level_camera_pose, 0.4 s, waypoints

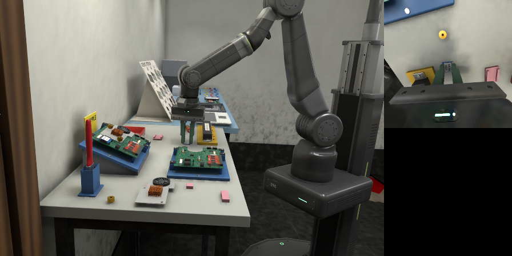R -5 295 1031, 0 100 0, -99 0 16, 17. Camera 309, 1 24 97, 100 -4 0
R499574508500600500401500516017

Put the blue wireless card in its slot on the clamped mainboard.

R499560500500600500401500514012
